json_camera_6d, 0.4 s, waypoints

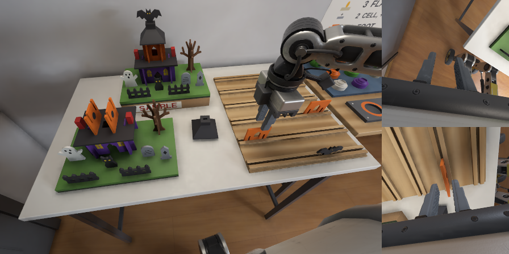R 192 -15 463, 0 64 77, 14 76 -63, 24. L -469 111 260, 1 64 77, 89 -35 29, 34. Base. Head -17 50. Camera 438, 0 -64 -77
{"right": {"position": [0.192, -0.015, 0.463], "rotation": [0.989, -0.110, 0.094, 0.145, 0.759, -0.635], "gripper": 0.024}, "left": {"position": [-0.469, 0.111, 0.260], "rotation": [-0.454, -0.682, 0.573, 0.891, -0.352, 0.287], "gripper": 0.034}, "base": [0.000, 0.000, 0.000], "head": [-0.296, 0.874]}

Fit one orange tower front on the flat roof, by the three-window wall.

{"right": {"position": [0.191, 0.006, 0.488], "rotation": [0.989, -0.114, 0.093, 0.147, 0.758, -0.635], "gripper": 0.024}, "left": {"position": [-0.469, 0.111, 0.260], "rotation": [-0.454, -0.682, 0.573, 0.891, -0.352, 0.287], "gripper": 0.034}, "base": [0.000, 0.000, 0.000], "head": [-0.295, 0.868]}
